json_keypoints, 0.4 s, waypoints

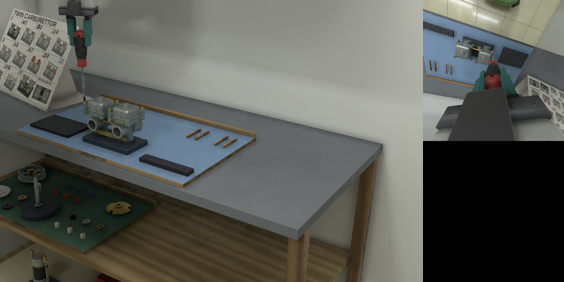R 592 64 308, 0 0 -100, -44 90 0, 31. Base. Camera -581 -1080 705, 78 48 -39, 53 -85 2
{"arm": {"points": [592.0, 64.0, 427.6, 602.9, 41.2, 307.6, 580.3, 87.1, 307.7]}, "base": [0.0, 0.0, 0.000]}

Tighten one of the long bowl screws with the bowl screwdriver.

{"arm": {"points": [592.2, 61.9, 427.9, 612.7, 58.6, 307.9, 571.7, 65.5, 308.0]}, "base": [0.0, -0.2, 0.000]}
